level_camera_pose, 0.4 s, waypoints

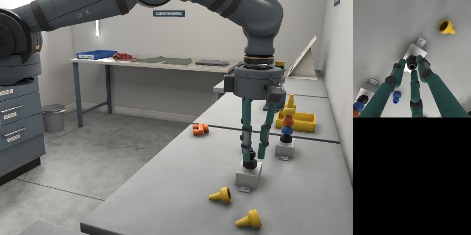R 177 295 679, 0 100 0, -62 0 -79, 31. Camera 369, 0 30 95, 100 -1 0
R544574420500600500438500421031

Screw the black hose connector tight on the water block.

R544574420500600500439500420013
